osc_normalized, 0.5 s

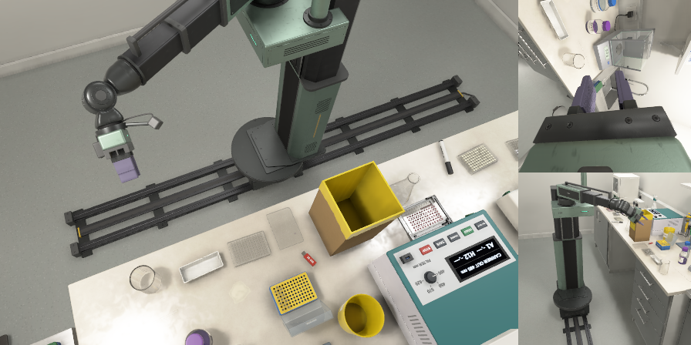R 604 472 669, 1 82 -57, 0 57 82, 34. Base. Camera 471 908 1418, -18 -39 -90, -92 39 2

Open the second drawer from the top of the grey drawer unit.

[-0.001, 0.006, -0.301, 0.000, 0.000, 0.000, 0.28, 0.000, 0.000, 0.000]
